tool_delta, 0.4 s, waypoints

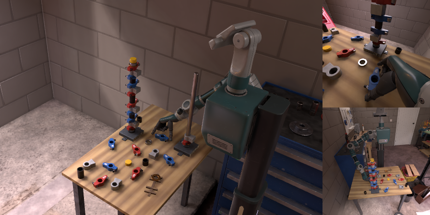R 83 1225 1511, -22 87 -44, -90 0 44, 67, tips 15 -9 124, 15 102 125, 6 44 74, -10 40 66, -21 39 60. Base. Camera 1248, 4 57 82, 100 -6 0

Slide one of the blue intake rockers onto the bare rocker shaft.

R499500501500500500494t500507500i500494500m500500500r500500499l501500500
